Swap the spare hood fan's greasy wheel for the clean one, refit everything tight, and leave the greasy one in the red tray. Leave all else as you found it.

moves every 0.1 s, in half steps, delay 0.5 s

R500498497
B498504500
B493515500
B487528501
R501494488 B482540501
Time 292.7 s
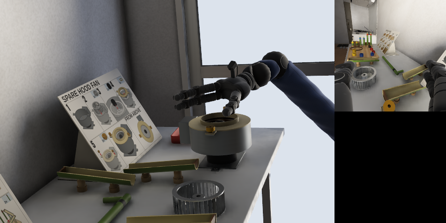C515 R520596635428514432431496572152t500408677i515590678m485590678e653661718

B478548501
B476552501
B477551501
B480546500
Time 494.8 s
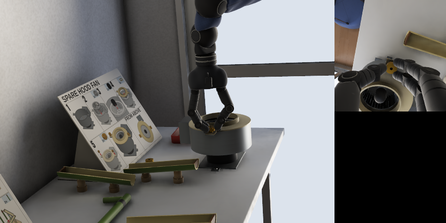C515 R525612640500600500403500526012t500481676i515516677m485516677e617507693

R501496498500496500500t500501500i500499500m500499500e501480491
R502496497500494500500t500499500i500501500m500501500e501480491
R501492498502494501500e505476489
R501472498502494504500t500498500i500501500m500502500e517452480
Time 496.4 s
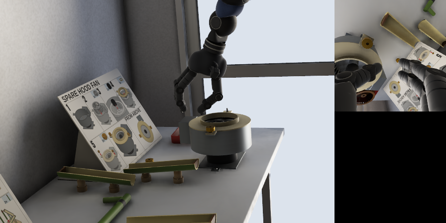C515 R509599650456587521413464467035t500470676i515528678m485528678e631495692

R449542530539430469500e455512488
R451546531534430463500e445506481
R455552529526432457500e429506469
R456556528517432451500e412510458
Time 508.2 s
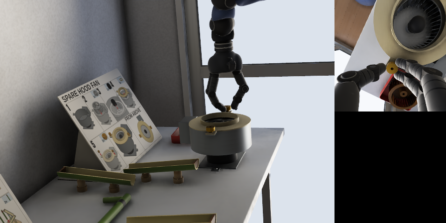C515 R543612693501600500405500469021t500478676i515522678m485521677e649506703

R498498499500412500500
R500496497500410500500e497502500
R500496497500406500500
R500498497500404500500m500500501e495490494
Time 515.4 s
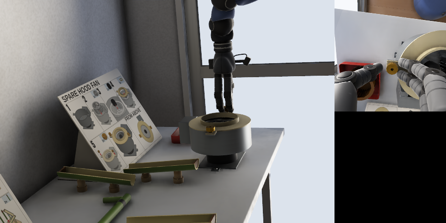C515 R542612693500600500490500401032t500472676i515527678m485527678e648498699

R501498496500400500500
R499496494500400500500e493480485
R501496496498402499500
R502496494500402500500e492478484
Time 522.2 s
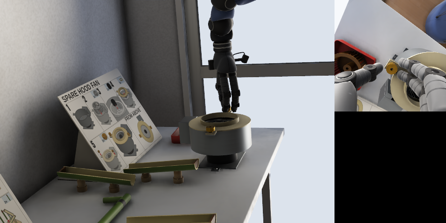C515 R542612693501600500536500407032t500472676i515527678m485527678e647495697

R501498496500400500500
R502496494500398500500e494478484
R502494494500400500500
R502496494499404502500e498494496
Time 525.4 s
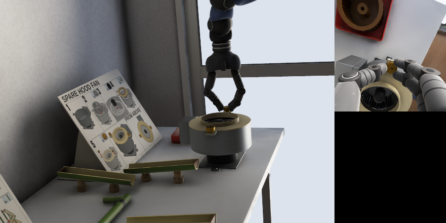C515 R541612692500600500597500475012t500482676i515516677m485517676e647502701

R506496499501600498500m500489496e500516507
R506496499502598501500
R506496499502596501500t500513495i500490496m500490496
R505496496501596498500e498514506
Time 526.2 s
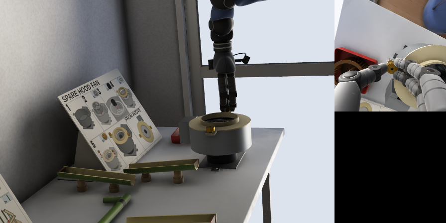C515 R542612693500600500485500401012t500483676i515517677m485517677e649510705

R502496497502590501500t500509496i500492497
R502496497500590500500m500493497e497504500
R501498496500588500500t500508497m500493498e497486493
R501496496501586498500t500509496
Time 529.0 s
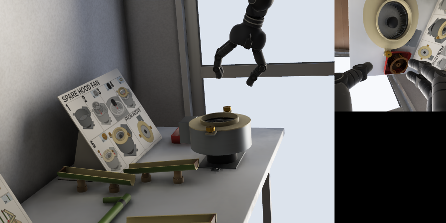C515 R551583684463587533408460502082t500447677i515552678m485552678e679498700

hold
hold
hold
R502496497
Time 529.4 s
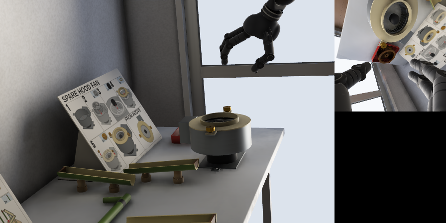C515 R554576681454579541411458482085t500446677i515553678m485553678e685496699

R503494495
hold
hold
hold
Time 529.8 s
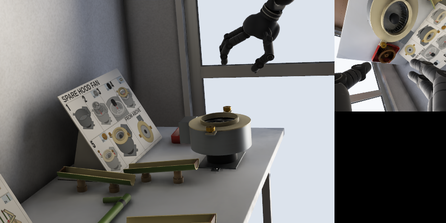C515 R554576681454579541411458482085t500446677i515553678m485553678e685496699

hold
hold
hold
hold
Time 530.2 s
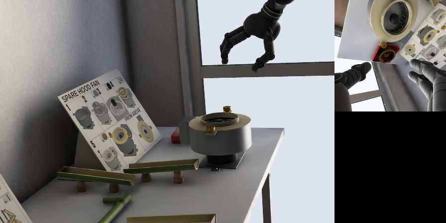C515 R554575681454579541411458482085t500446677i515553678m485553678e685496699

hold
hold
hold
hold
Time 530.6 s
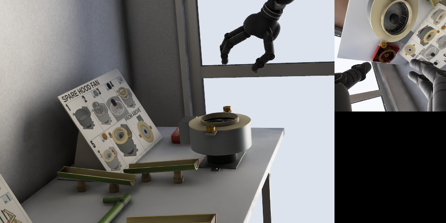C515 R554575681454579541411458482085t500446677i515553678m485553678e685496699

hold
hold
hold
hold
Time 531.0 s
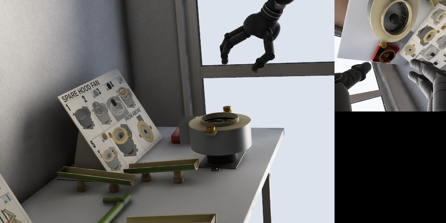C515 R554575681454579541411458482085t500446677i515553678m485553678e685496699

done
